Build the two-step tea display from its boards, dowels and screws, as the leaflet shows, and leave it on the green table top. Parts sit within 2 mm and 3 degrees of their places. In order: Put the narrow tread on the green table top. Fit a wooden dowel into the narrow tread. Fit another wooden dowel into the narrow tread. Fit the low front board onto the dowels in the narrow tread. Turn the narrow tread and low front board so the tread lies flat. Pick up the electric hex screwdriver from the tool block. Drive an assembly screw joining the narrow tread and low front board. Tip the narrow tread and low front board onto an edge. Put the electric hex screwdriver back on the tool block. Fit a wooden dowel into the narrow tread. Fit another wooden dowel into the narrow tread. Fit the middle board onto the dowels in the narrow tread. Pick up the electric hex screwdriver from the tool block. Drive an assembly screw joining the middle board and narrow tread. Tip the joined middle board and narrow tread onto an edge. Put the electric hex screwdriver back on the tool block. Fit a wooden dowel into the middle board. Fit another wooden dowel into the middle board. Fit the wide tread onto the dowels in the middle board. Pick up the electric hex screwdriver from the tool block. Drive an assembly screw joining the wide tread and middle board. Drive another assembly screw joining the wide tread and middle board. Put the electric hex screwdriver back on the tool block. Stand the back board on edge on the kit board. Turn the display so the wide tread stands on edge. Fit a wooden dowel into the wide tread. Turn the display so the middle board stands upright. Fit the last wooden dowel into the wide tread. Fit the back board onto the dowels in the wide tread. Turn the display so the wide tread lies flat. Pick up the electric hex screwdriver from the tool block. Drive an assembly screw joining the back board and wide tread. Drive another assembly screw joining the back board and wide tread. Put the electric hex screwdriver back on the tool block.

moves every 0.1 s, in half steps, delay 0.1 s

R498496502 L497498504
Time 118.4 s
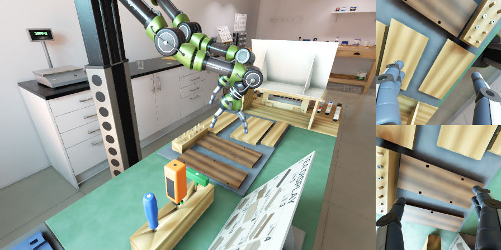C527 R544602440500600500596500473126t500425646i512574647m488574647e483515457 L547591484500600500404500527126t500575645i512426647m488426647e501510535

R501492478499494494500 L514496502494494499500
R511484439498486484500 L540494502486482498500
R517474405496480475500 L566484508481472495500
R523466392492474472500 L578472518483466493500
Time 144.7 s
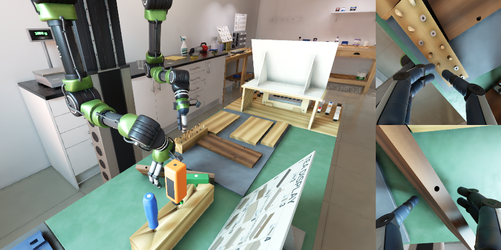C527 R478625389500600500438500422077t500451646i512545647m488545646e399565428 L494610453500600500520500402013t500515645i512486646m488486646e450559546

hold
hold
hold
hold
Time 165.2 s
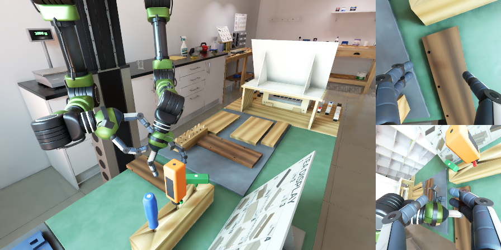C527 R468575374585552511464572440041t500470645i512528647m488528647e394564442 L482616393522597494413517453095t500556646i512445647m488443647e470561491

L511488510499540482500m500504500
L511488508498540484500m500504500
L511486506496542485500t500496500i500503500m500502500
L511486506496542485500t500488500i500509500m500507500
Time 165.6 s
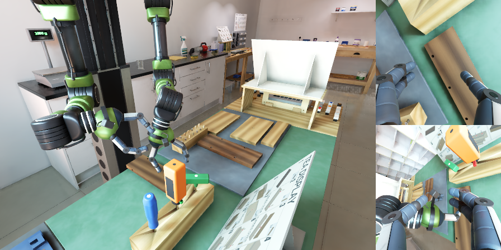C527 R468575374585552511464572440041t500470645i512528647m488528647e394564442 L484614395530594486407526476088t500552646i512448647m488447647e470562492

L511486506498542486500t500501500i500501500m500501500
L514486504498540486500t500504500i500498500
L514486504498540486500
L514486504496542485500
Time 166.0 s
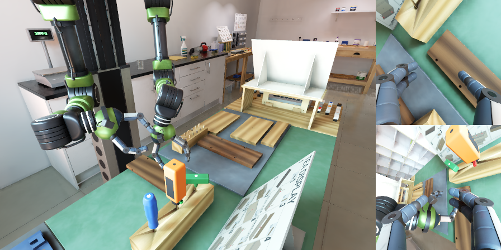C527 R468575374585552511464572440041t500470645i512528647m488528647e394564442 L487612395534591475406535500082t500550646i512451647m488450647e469562493

L514486504496542485500
L514486502498542486500i500499500
L514486502498542486500
L516486502498542486500
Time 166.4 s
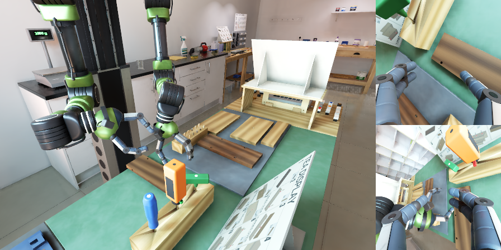C527 R468575374585552511464572440041t500470645i512528647m488528647e394564442 L489609395534587465413543524085t500552646i512450647m488449647e470562495

L516486502498542486500
L516486502498540486500
L516486502498540486500
L516488502498540486500
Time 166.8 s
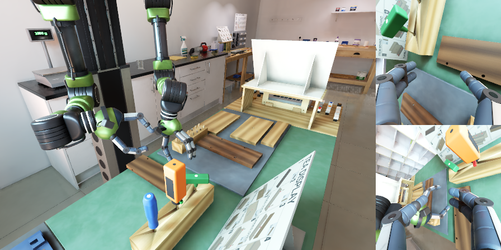C527 R468575374585552511464572440041t500470645i512528647m488528647e394564442 L492607395531584455426551545086t500552646i512449647m488449647e470562496

L516488502498542486500
L516488502498542486500
L514488502500538486500
L510492502500526488500
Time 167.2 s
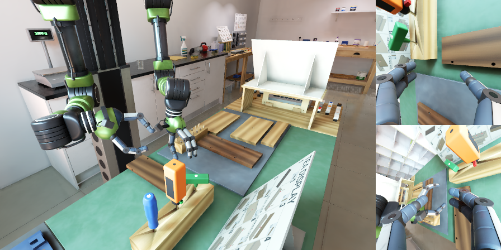C527 R468575374585552511464572440041t500470645i512528647m488528647e394564442 L495605394524580446448558563086t500552646i512449647m488449647e470563497

L504494501501512494500
hold
L500498502
hold
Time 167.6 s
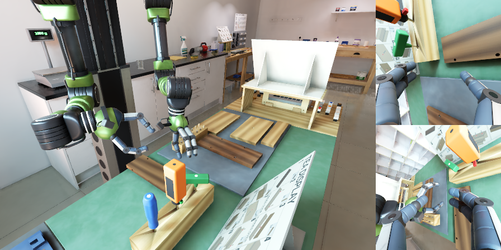C527 R468575374585552511464572440041t500470645i512528647m488528647e394564442 L496604394522580444455559567086t500552646i512449647m488449647e471563496

hold
hold
L506496503499514494500
L510492502500530488500
L514490502502538484500
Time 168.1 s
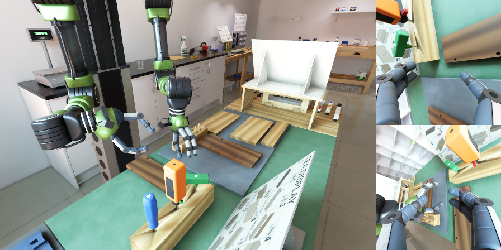C527 R468575374585552511464572440041t500470645i512528647m488528647e394564442 L497604394521579443460560569086t500552646i512449647m488449647e471563496

L514488500503540482500
L514490500503540482500
L512490498503540480500
L512490498505540481500
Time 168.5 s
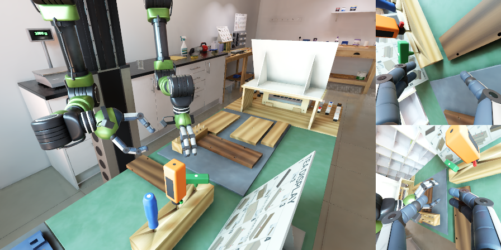C527 R468575374585552511464572440041t500470645i512528647m488528647e394564442 L499602394514578440485562577086t500552646i512449647m488449647e471562496

L511490496505540481500
L511490496505540481500
L509490493507540481500
L509490491507538481500
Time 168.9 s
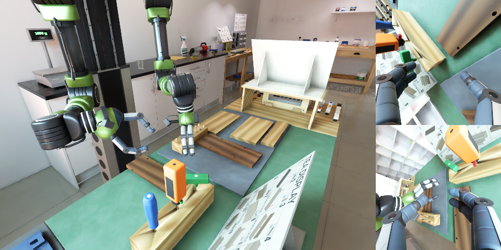C527 R468575374585552511464572440041t500470645i512528647m488528647e394564442 L501600393508579439513560579086t500552646i512449647m488449647e472562495

L508490489507538481500
L506492487507538483500
L504490484507540483500
L505488483507540481500
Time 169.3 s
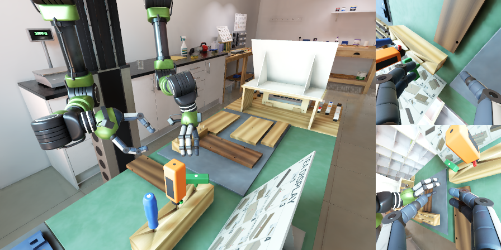C527 R468575374585552511464572440041t500470645i512528647m488528647e394564442 L502599390503581441538553575086t500552646i512449647m488449647e472561492

L505488481507540481500
L503488478507538481500
L504488476507538481500
L502488474509538481500
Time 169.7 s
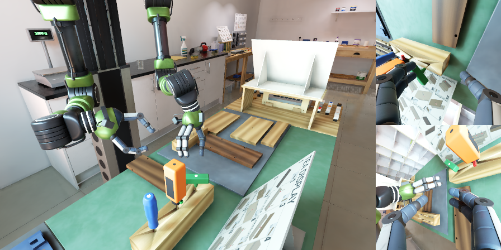C527 R468575374585552511464572440041t500470645i512528647m488528647e394564442 L503597386498584445562544565086t500552646i512449647m488449647e473560488

L502486472509540481500
L502486472507540481500
L502486472507538481500
L503484470507538481500
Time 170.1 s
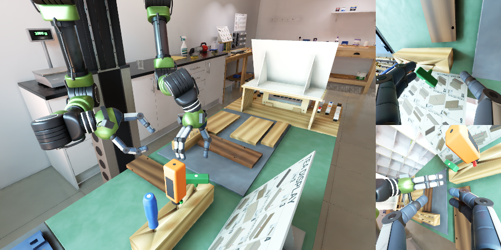C527 R468575374585552511464572440041t500470645i512528647m488528647e394564442 L504595381495587451581532549086t500552646i512449647m488449647e473558483

L501484468507538479500
L501484466505538479500
L501484466505538479500
L502482464505538479500
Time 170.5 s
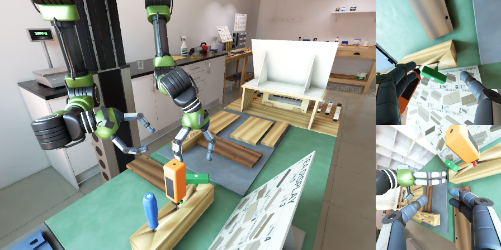C527 R468575374585552511464572440041t500470645i512528647m488528647e394564442 L504593375495590456594519529086t500552646i512449647m488449647e473556478

L502482464508538477500
L500482462506538477500
L499484465505534479500
L499488478504524486500
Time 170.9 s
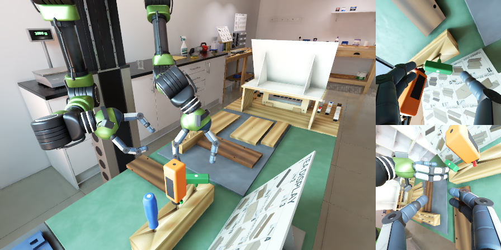C527 R468575374585552511464572440041t500470645i512528647m488528647e394564442 L504590367498592462600503503086t500552646i512449647m488449647e473553471

hold
hold
L500498502498500500500
hold
hold
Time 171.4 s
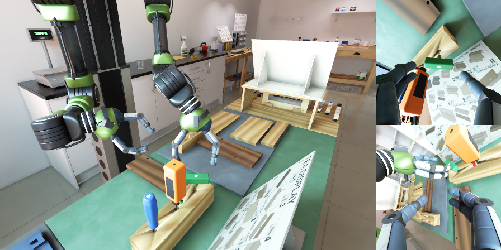C527 R468575374585552511464572440041t500470645i512528647m488528647e394564442 L504589365499593463600500498086t500552646i512449647m488449647e473552470

hold
L501514496
L502530490500498500500
L502540486
L502540486
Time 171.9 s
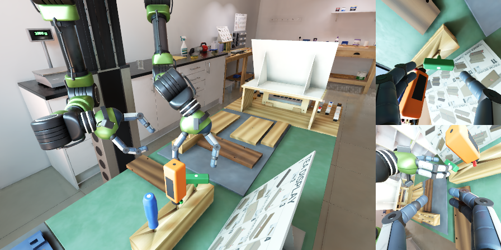C527 R468575374585552511464572440041t500470645i512528647m488528647e394564442 L505591364499593463600500498086t500552646i512449647m488449647e473552470

L500536488
L500528490
L499516496
L500506500
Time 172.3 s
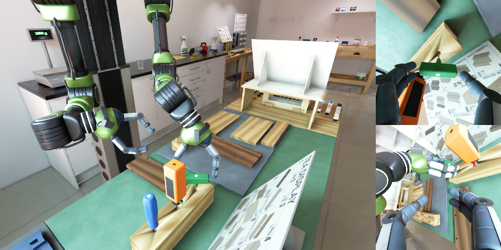C527 R468575374585552511464572440041t500470645i512528647m488528647e394564442 L505598361499593463600500499086t500552646i512449647m488449647e473551468

hold
Lt500496500i500504500m500503500
Lt500488500i500512500m500511500
Li500512500m500511500
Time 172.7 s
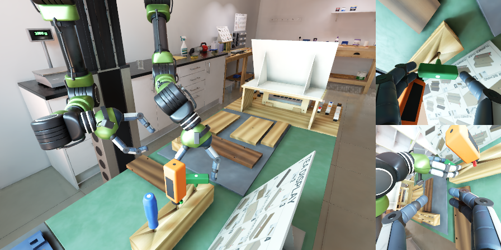C527 R468575374585552511464572440041t500470645i512528647m488528647e394564442 L505599361499593463600500499082t500550646i512451647m488450647e473550467

Lt500495500i500505500m500511500
Li500502500m500500499
Lt500493500i500505500m500503500
Lt500489499i500508500m500506500
hold
Lt500488498i500511499m500509499
Lt500489499m500510499
hold
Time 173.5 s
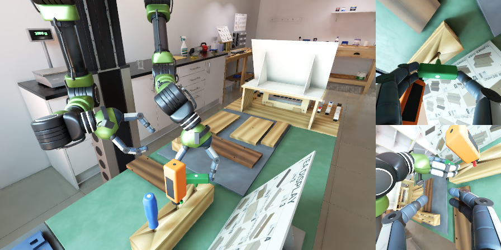C527 R468575374585552511464572440041t500470645i512528647m488528647e394564442 L505599361499593463600500499071t500543645i512455647m488455647e473550467

hold
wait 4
L500498502500512500500
L502498502500524498500
L502498502500534498500
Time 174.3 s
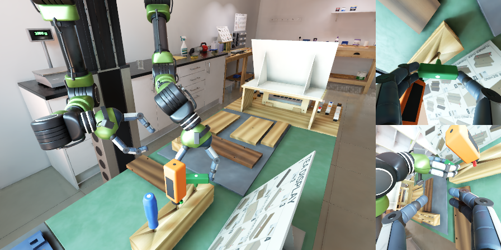C527 R468575374585552511464572440041t500470645i512528647m488528647e394564442 L505600361499593463600500497071t500544645i512456647m488456647e474550467

L504498503498536500500
L504498503498536500500
L504498503498536500500
L502498502498536500500
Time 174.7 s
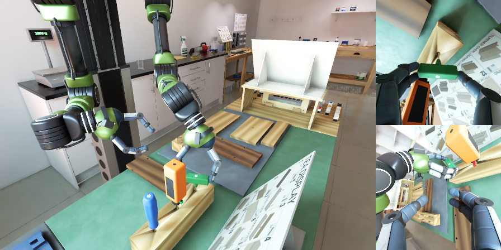C527 R468575374585552511464572440041t500470645i512528647m488528647e394564442 L505600361491593464597500476071t500544645i512456647m488456647e475552470

L502498502498536500500
L502498500500536500500
L504498501500536500500
L504498501498536498500
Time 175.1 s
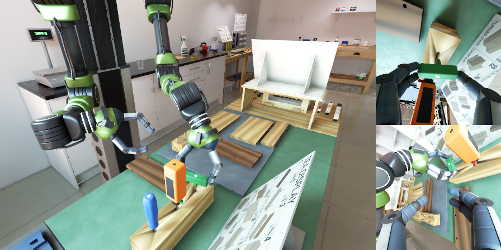C527 R468575374585552511464572440041t500470645i512528647m488528647e394564442 L505600361483593467589501454071t500544645i512456646m488456647e477552471

L504498501498534498500
L502498502498524500500
hold
hold
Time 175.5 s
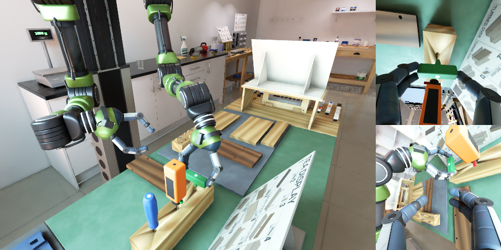C527 R468575374585552511464572440041t500470645i512528647m488528647e394564442 L505600361476593471578501437071t500543645i512455646m488455646e480551470

hold
R508494463508500501500 Lt500492500i500509500m500507500
R518488424514500504500 Lt500497500i500503500m500503500
R524484394517498505500 Lt500501500i500499500m500499500
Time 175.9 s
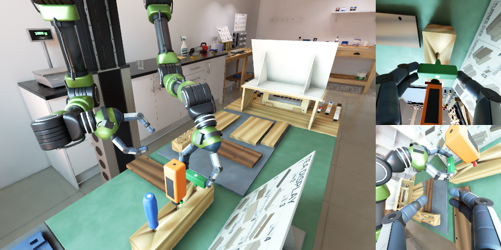C527 R469575371585552512464573442041t500470645i512528647m488528647e396565435 L505599361475593471577501436071t500544646i512455646m488455646e480552471

R525484391519498507500 L500498500t500502500i500498500m500498500
R523482390519498507500 Lt500503500i500497500m500497500
R520482398517500507500 L499498504t500504500i500497500m500496500
R515486431512500504500 Li500497500m500497500
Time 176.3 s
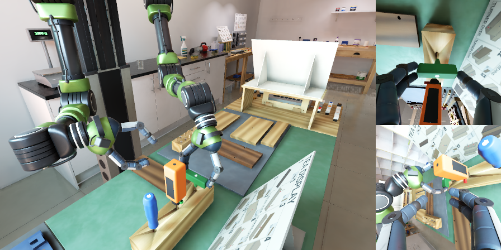C527 R473573353583553519462578450041t500470645i512528647m488528647e400564418 L505599360476593471577500436076t500545646i512452646m488452646e480552471

L501492506t500504500i500499500m500499500
L508464515m500501500
L511438532500500498500i500501500
L503438559503504496500
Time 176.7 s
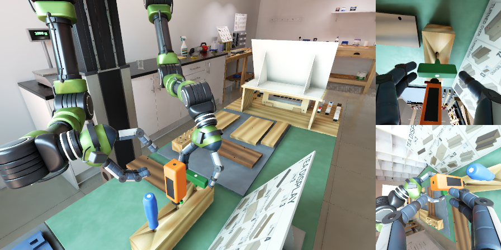C527 R474572344582553522461580454041t500470645i512528647m488528647e402562408 L506596362476593471577500436082t500550646i512450646m488450646e480552472

L487460585505508495500
L474484605507510493500
L467496612507512491500
L464504616509514491500
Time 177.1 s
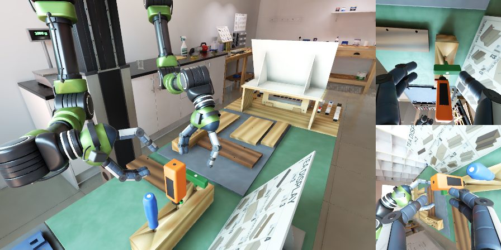C527 R474572344582553522461580454041t500470645i512528647m488528647e402562408 L505589374478594474575499434082t500550646i512451646m488451646e477557481

L464510616509514491500t500496500i500505500m500504500
L464514614509514491500t500488500i500512500m500512500
R500498502 L464516614510514489500t500488500i500512500m500512500
L464518614510514489500t500488500i500512500m500512500
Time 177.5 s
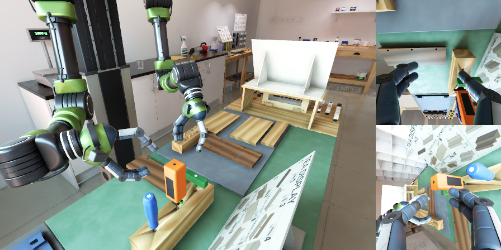C527 R474571344582553522461580454041t500470645i512528647m488528647e402562408 L498591397482597481568498427068t500543646i512458646m488458647e470564502

L464522614510516489500t500488500i500512500m500512500
L465528612510516489500t500488500i500512500m500512500
L465532610510518489500t500488500i500512500m500512500
L465538608512518488500t500487500i500512500m500512500
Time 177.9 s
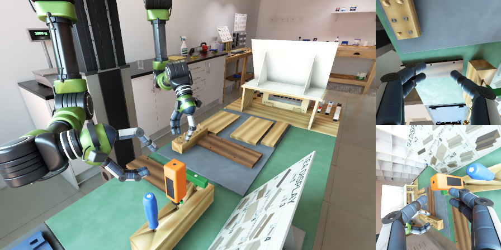C527 R474571344582553522461580454041t500470645i512528647m488528647e402562408 L492595415487598487562497421043t500531646i512470647m488470647e466565516

L466546604512520486500t500489500i500512500m500512500
L469560594515522484500t500496499i500503499m500503499
L473568581513524484500t500497500i500503500m500503500
L484552554510518489500t500497499m500502499
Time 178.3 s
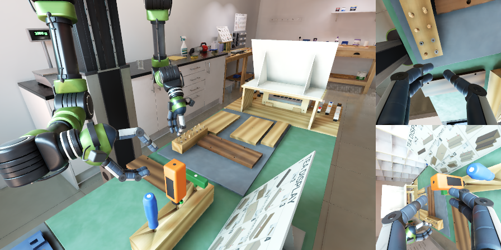C527 R474571344582553522461580454041t500470645i512528647m488528647e402562408 L487603434495600495551499414018t500518646i512483646m488482647e461563534

Lt500493498i500505499m500505499
Lt500499500i500501500m500501500
L498500502t500497499i500503499m500502500
Lt500502501i500501501m500500501
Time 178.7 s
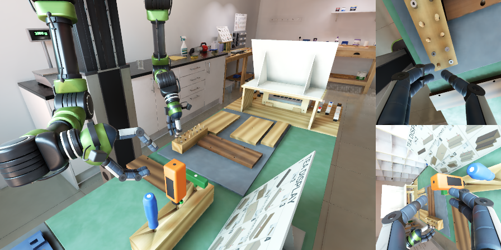C527 R474571344582553522461579454041t500470645i512528647m488528647e402562408 L485610441500600500544500410012t500514645i512485646m488485646e461562541

Lt500498500i500502500m500501500
Lt500494498i500505498m500505498
Lt500502501i500499500m500501500
Li500498501m500499501
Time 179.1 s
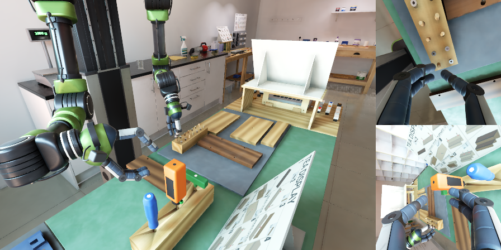C527 R474571344582553522461579454041t500470645i512528647m488528647e402562408 L485610441500600500545500410008t500512644i512487646m488486646e461562541

hold
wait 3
L500500500
hold
hold
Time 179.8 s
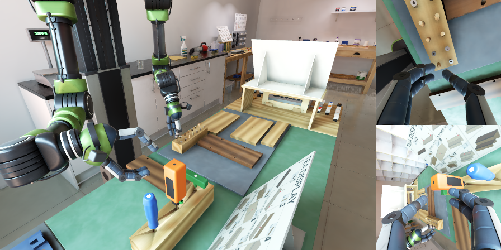C527 R474571344582553522461579454041t500470645i512528647m488528647e402562408 L485610441500600500545500410013t500516646i512485647m488486647e461562541

hold
L498510502
L498520502
L498528502500500498500
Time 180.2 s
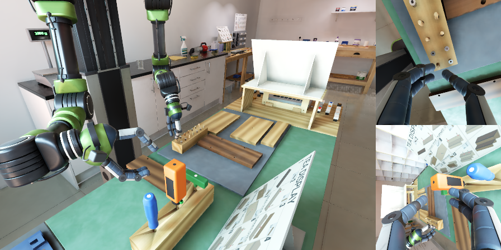C527 R474571344582553522461579454041t500470645i512528647m488528647e402562408 L485611440499600500545500410013t500516646i512485647m488486647e461562541

L500528502
L500520502
hold
hold
